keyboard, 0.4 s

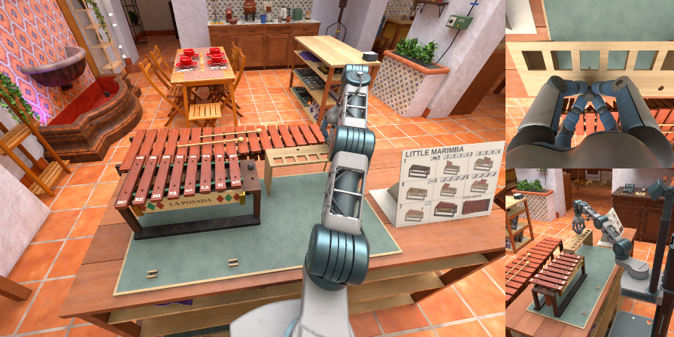R 329 503 704, 1 100 2, -80 -1 60, 17, tips 0 -19 157, 18 0 156, 0 18 157, -18 0 157. Base. Head -8 43. Camera 723, 0 68 73, 100 0 0

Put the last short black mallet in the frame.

> a4 r78 s15 i6 l2 x15
